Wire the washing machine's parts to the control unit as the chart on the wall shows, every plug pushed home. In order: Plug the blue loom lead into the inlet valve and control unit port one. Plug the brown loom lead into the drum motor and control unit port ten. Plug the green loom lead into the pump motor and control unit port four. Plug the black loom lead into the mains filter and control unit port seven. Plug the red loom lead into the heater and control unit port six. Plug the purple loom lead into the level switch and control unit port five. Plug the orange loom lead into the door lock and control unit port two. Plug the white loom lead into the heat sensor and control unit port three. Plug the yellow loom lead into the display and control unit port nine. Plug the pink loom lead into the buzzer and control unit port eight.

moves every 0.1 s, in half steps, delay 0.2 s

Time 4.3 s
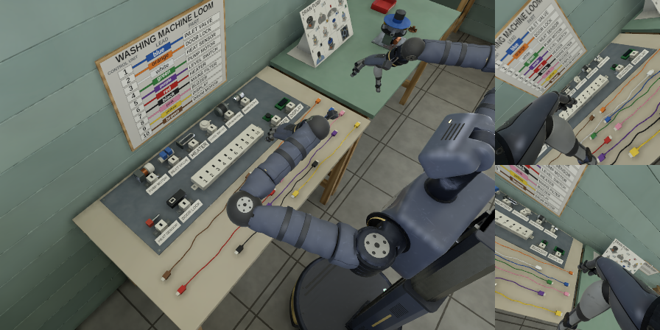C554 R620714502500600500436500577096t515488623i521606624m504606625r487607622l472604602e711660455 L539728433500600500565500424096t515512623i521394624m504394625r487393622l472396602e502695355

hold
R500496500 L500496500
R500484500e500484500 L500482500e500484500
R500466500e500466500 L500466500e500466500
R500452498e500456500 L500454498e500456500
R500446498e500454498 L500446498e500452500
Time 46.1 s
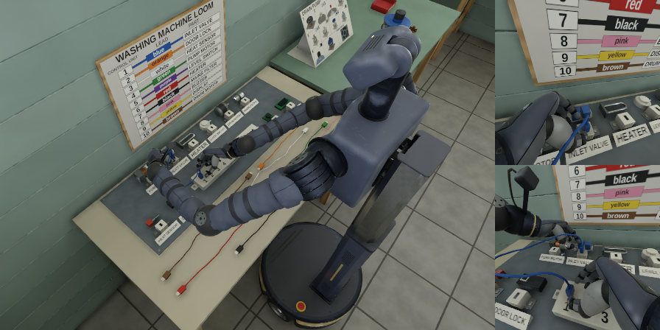C554 R463783446455575452426499567016t515525624i515568626m506544571r490541563l479539557e574735488 L424781460537578551579503438016t515475624i515431626m507457574r490460566l479461559e477728362

R536446531506500501500m500500502r500500501e528480548 L474408463485498511500
R539446528508502500500e527480543 L482406471480498514500
R543450517510502500500m500499501e525486533 L493402478477498517500
R547456501514502501500e523492524 L505404481477498519500
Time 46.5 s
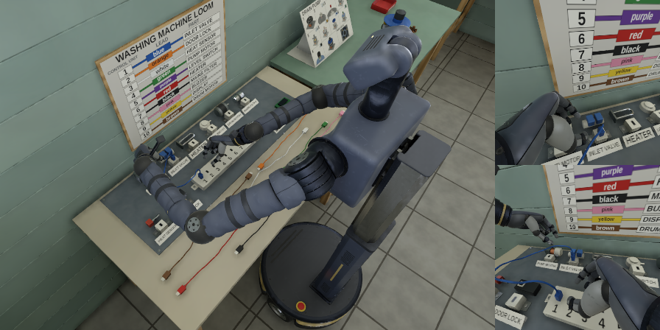C554 R470771453454576454426497567016t515525624i516568626m506544573r490541565l478539559e580730500 L418763451532583545579503439016t515475624i515431626m507457574r490460566l479461559e472718352

R552468482516502502500e518500512 L522414470477498519500
R555476468516504502500e514508501 L536426455477498517500
R558486456516504502500e510516492 L549446440475498517500
R559494452516502502500e508520485 L560464430475498517500
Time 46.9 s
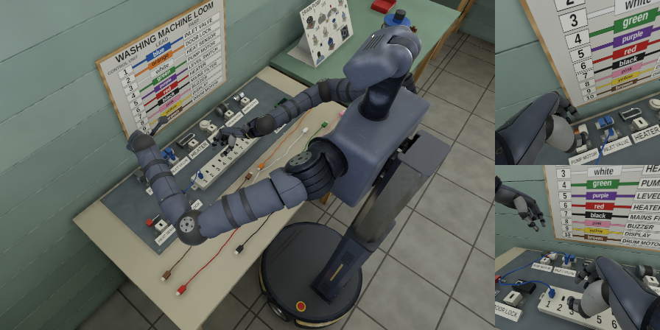C554 R480762454453580462428489568015t515525624i516568626m507543574r490541566l478539559e585728505 L418743445518593531580504440016t515475624i515431626m507457574r490460566l479461559e469706345

R560498457516502502500e508522485 L565478427477498517500
R562498466516504502500e509520488 L567488426477498517500
R561500484514504501500e517514496 L568496424475498517500
R561502504514502501500e529508509 L568498424475498517500
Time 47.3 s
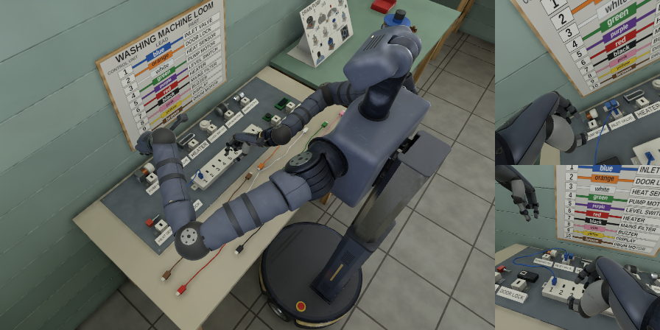C554 R493760445451583473430480568015t515525624i516568626m507543574r490541566l478539559e587732503 L430733429504599514581505442016t515475624i515431626m507457574r490460566l479461559e472696332

R557502528516502502500e538500522 L567502426475498517500
R553500544516504502500e542492531 L564502429473498516500
R547500554516504502500e545484536 L551502442473498516500
R542502557516502502500e547482534 L535504459475498517500
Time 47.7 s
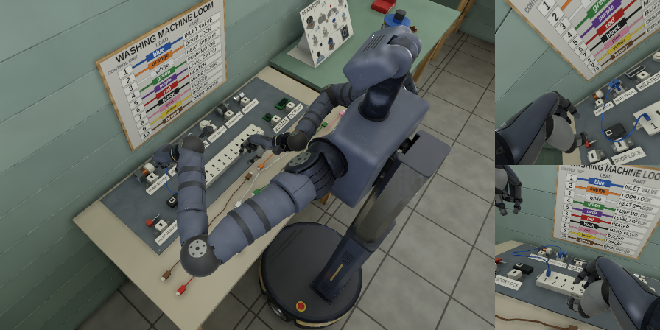C554 R506759446449584484432471567015t515525624i516568626m507543574r490541566l478539559e593734505 L444733412490599496582506443016t515475624i515431626m507457574r490460566l479461559e478685319

R530502546512502501500e539486528 L516506477480498514500
R519500531508502502500e525490516 L504504491486498509500
R509500514
L498500500
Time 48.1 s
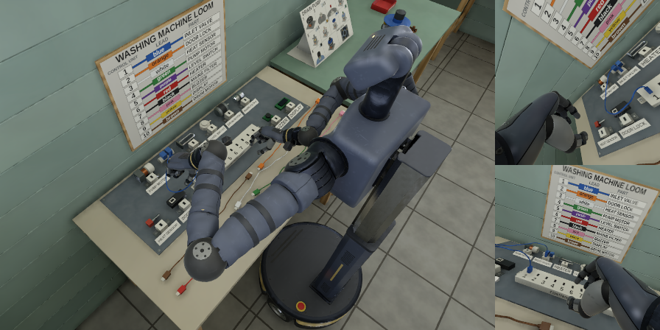C554 R515760458447585495434463565015t515525624i516568626m507543574r490541566l478539559e603731512 L451733402478595480582507443016t515475624i515431626m507457574r490460566l479461559e480683316

hold
R500500500
B499500501
B493500509
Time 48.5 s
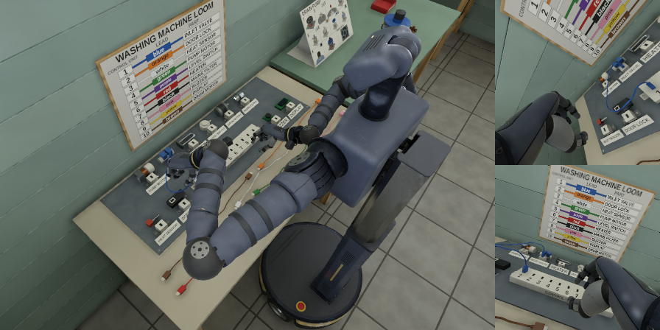C554 R516759460447584496434461564015t515525624i516568626m507543574r490541566l478539559e604730513 L451733401476594477582507443016t515475624i515431626m507457574r490460566l479461559e479684318

B482500524
L504498493 B470499541
R505496489502500500500 B460498555
L509496488 B453497563
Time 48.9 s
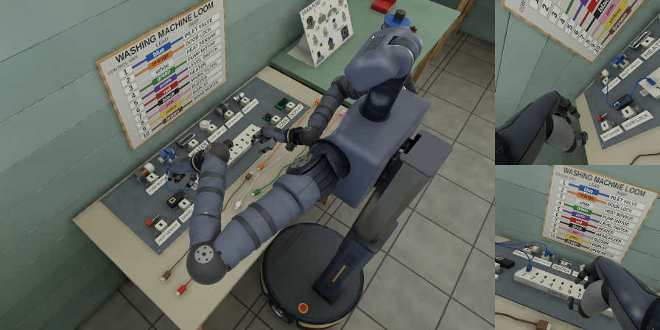C554 R516760456447585494432462563015t515525624i516568626m507543574r490541566l478539559e603730511 L453733396478594475584506446016t515475624i515431626m507457574r490460566l479461559e484684311

L505498495 B451497564
B453497561
B458498554
B467499542
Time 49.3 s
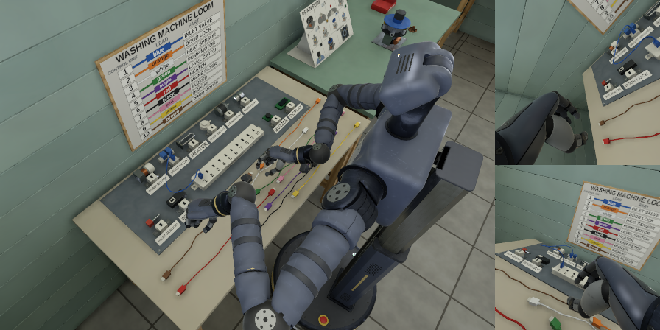C554 R523759427449585485422461549015t515525624i516568626m507543574r490541566l478539559e597730498 L472733355482594472592506462016t515475624i515431626m507457574r490460566l479461559e517683280

B480499526
L494502507 B492500511
R494504507
hold
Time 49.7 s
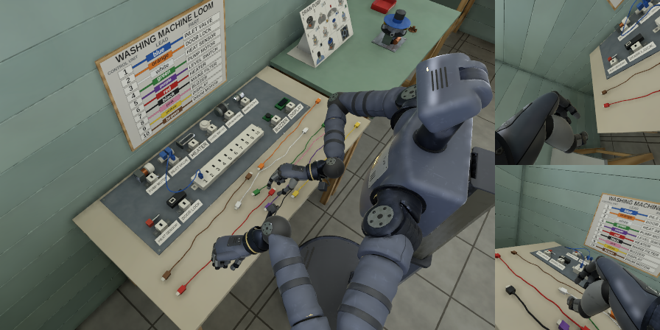C554 R531759407451584479416461538015t515525624i516568626m507543574r490541566l478539559e595730487 L490732330485594470596507475016t515475624i515431626m507457574r490460566l479461559e544683261

hold
hold
hold
hold
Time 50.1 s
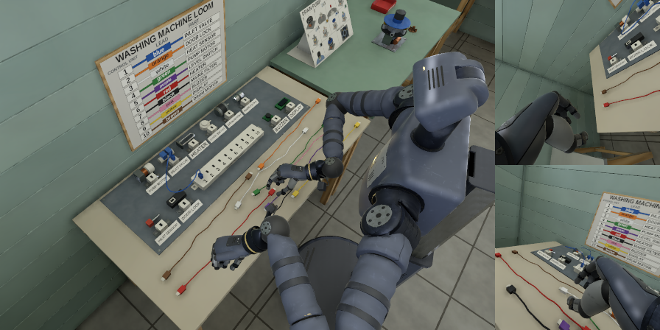C554 R530760408451585479416461538015t515525624i516568626m507543574r490541566l478539559e595730488 L489733331486594470597506475016t515475624i515431626m507457574r490460566l479461559e544684261

R497500503
hold
hold
R496498507503502497500 L489506503498502501500
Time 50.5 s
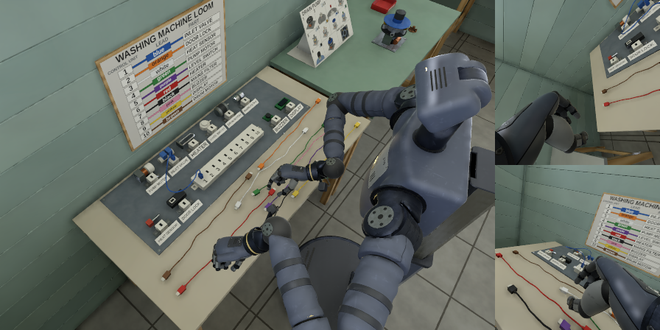C554 R531760408451585479416461538015t515525624i516568626m507543574r490541566l478539559e595730488 L489733330486594470597506475016t515475624i515431626m507457574r490460566l479461559e545684261

R489500518508504492500 L473514508496502501500
R477502534514506485500 L453528515491504502500
R468502546519508480500 L437536522489508503500
R465502551524510479500e468468503 L430542524489510503500
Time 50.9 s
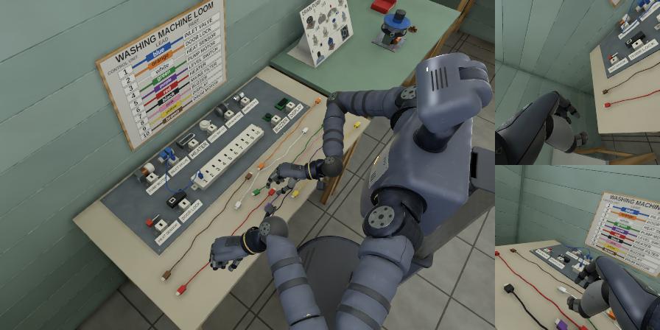C554 R530759410453587482415462538015t515525624i516568626m507543574r490541566l478539559e594729488 L487734331485594469596506474016t515475624i515431626m507457574r490460566l479461559e543687263

R467504550524512477500e464468497 L429544522488508505500
R468506548525512475500 L433544521486508507500
R469510544525510475500 L437544522486510507500
R471514542525510475500 L440546520486510507500
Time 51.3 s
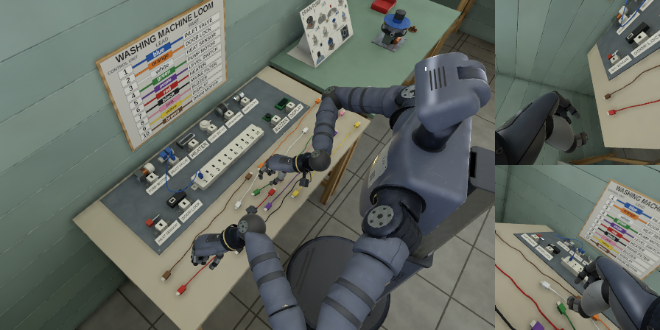C554 R523761421467594499413470539015t515525624i516568626m507543574r490541566l478539559e588723489 L472743335481590461595506468016t515475624i515431626m507457574r490460566l479461559e535698271

R472516539525512475500 L444546519486510505500
R473516535524512477500 L448546518486510505500
R476518533524510477500 L451546517488510507500
R478522532525510475500e464486469 L455546514488510507500
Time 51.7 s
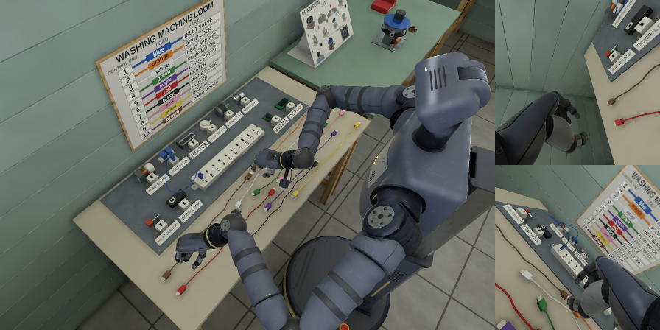C554 R517764431487597519411480541015t515525624i516568626m507543574r490541566l478539559e581719485 L458753340475585453592505461016t515475624i515431626m507457574r490460566l479461559e529707280

R479526528526510476500e463488464 L460546513488508505500
R480528524526510477500e467494459 L464546514486508505500
R480530522524512477500 L466546512486510505500
R483532521524512477500 L473546510486510505500
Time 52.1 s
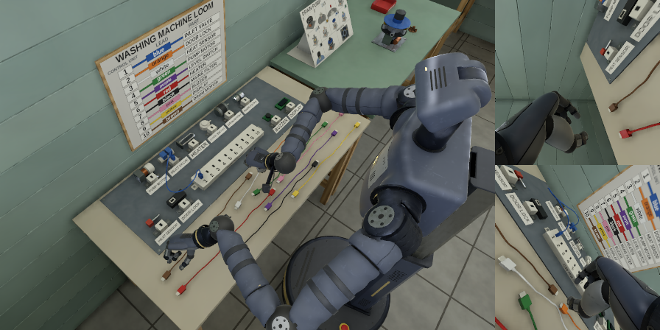C554 R513769439507593537412488545015t515525624i516568626m507543574r490541566l478539559e574717478 L448763342469579447589505454016t515475624i515431626m507457574r490460566l479461559e526713288

R486536517524510477500 L477548509488510505500
R488538514524510477500 L480550507488510505500e493516527
R489542512524510477500 L482550506486508505500
R489548510521510480500 L484554506488508505500
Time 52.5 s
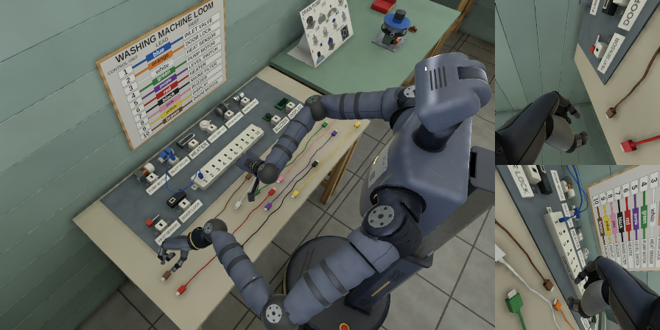C554 R510775444526581552414495551015t515525624i516568626m507543574r490541566l478539559e568717468 L441773345462572442585502448016t515475624i515431626m507457574r490460566l479461559e524718295

R492550506516508483500e498532432 L490558506491506504500
R497542505511504490500e508536449 L493546502495504503500
R499532504505500495500e512528468 L498532501498502501500
R501518502 L500516502
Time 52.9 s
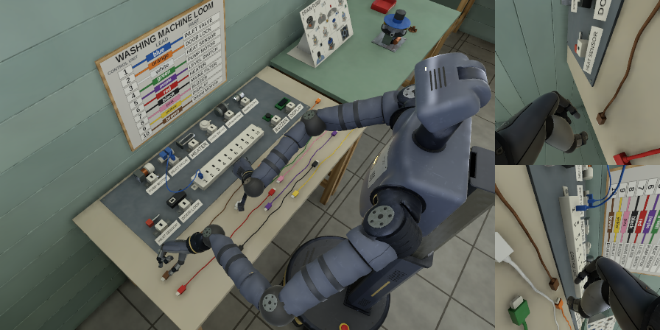C554 R508785447543567561418500557015t515525624i516568626m507543574r490541566l478539559e565722452 L438785346457565438582500443016t515475624i515431626m507457574r490460566l479461559e523723302

hold
L500500500
hold
hold
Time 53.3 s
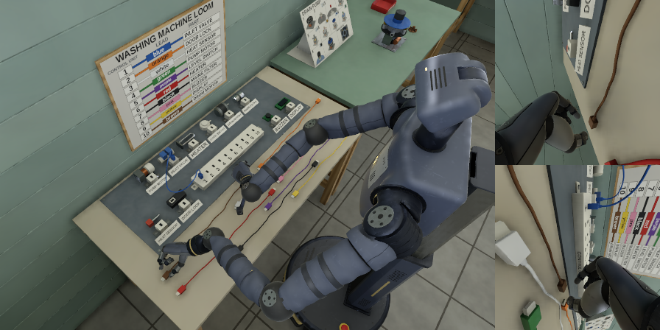C554 R508789447544564563418500557015t515525624i516568626m507543574r490541566l478539559e566726448 L437789346456564437582500443016t515475624i515431626m507457574r490460566l479461559e524725304

hold
R498506501t500501500i500498500 L502506500t500499500i500502500
R496514501i500499500 L500514500t501495499i501506499m500500499r500500499
R498520500 L500522500t500499500i500501500m500500501r500500501
R498524500i499500500 L500524498500502502500r500500501
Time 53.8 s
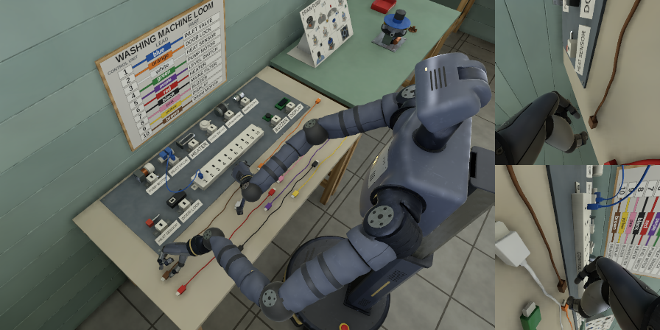C554 R508790447544564563418500557015t515526624i516567626m507543574r490541566l478539559e566726448 L437790346456564437582500443015t515475624i515432626m507457574r490460566l479461559e524725304

R500522500 L500522498i499498500
R500518500 L500518500500500500500
R500514500 L500514500
R500510500 L500510500
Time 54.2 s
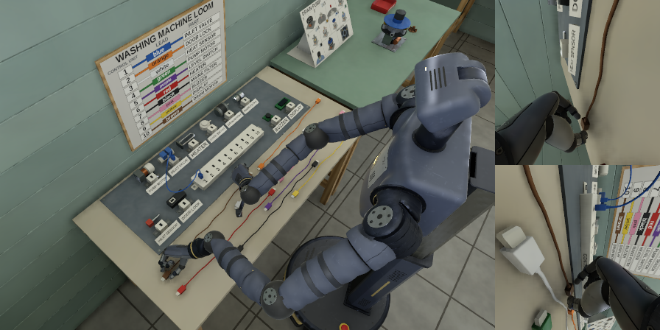C554 R508795447544564563418500557014t515526624i515567626m507543574r490541566l478539559e567727444 L437795345455564438581500442013t515473624i515433626m507457575r490460566l479461559e525727306

hold
hold
hold
Rt500505500i501493500 Lt501494500i501505500
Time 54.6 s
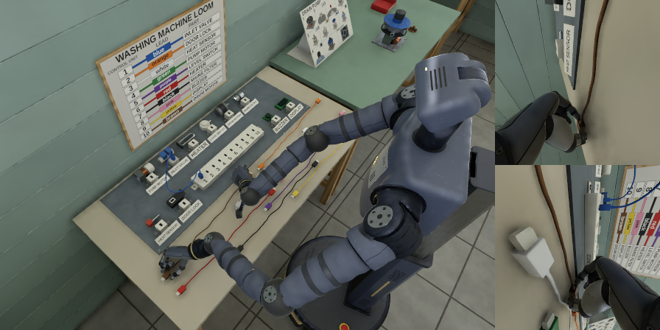C554 R507797447544564563418500557014t515526624i515567626m507543574r490541566l478539559e567728442 L437797346455564438581500442014t514474624i515433625m507457575r490460566l479461559e525728307

hold
Rt500505500i501493499
Rt500504500i501492499 Lt500495500i500506500
Rt500501500i500496499
Rt501507498i502491497m500500499r500500499l500500499 Lt500499500i500502500
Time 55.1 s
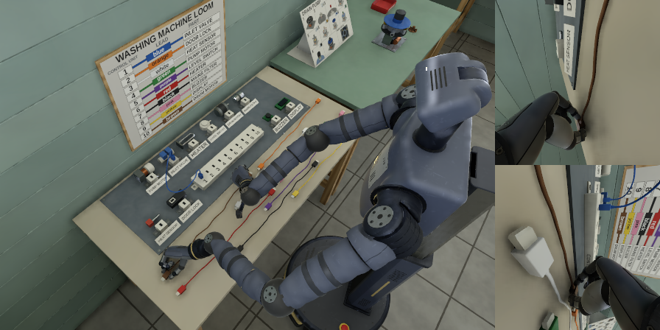C554 R508797447544564563418500557007t515531624i515562626m507543574r490541566l478539559e567728442 L437797346455564438581500442007t515469624i515436626m507457575r490460566l479461559e525728307

R500502500t502515495i503485494m500500497r500500497l500500497 Lt501493497i501508497m500500498r500500499
Rt501514496i502487496l501500497 Lt502486495i503515495m500500497r500500497l500500498
Rt501514495i502485495m500500497r500500497 Lt502482494i503519493m500500497l501500497
Rt502516495i503484494m500500497r500500497l501501498 Lm500500497r500500497
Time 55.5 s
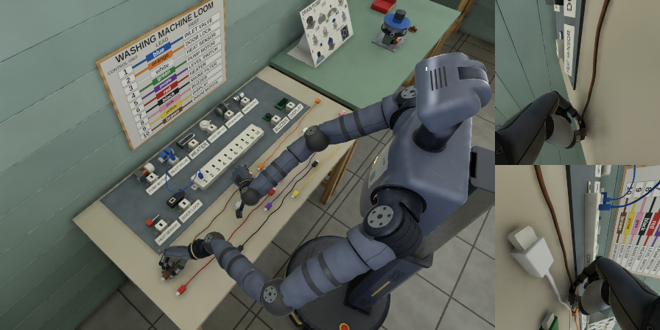C554 R507797447544564563418500557005t515532624i516560625m507543573r490541564l478539558e567728442 L437797346455564438581500442005t514467624i515438626m507456574r490460566l479461559e525728307

Rt502517494i503482493m500500497l500501498 Lt502482494m500500497r500500497l501499497
Rm500500497r500500497l500500498 Lm500500497r500500497
Rm500500497l500500498 Lm500500497r500500497l500500498
Rm500500497r500501497l500501498 Lm500500497r500500497l500500498
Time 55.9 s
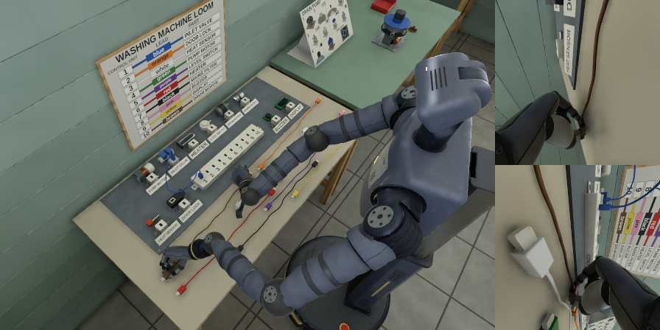C554 R507797447544564563418500557004t515532624i516560625m507543569r490541561l479540555e567728442 L437797346455564438581500442003t515466624i515439626m507456570r490460562l479461556e525728307

hold
R498492500m500500497l500501498 L500494500m500500497r500499497l500499498
R499478498m500501498r499501499 L501478502
R497452497495500503500t502514495i503485494m500501498r499501499 L502452507505500497500t502485495i503516494m500500497
